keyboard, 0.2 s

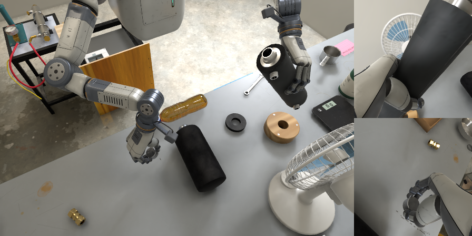R -84 715 338, 27 95 16, -74 31 -59, 25, tips 16 25 124, 24 62 125, 6 66 125, -10 43 55, -22 42 50. L 308 537 480, -28 87 -41, -50 24 83, 52, tips 13 -11 125, 20 -79 126, 4 -77 126, -13 -80 123, -28 -89 109. Camera 815, 0 83 56, 100 0 0

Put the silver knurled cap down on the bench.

R> a16 f15 s11 k4 q3 j8 x15 L> d5 r11 s2 k6 q3 j10 x15
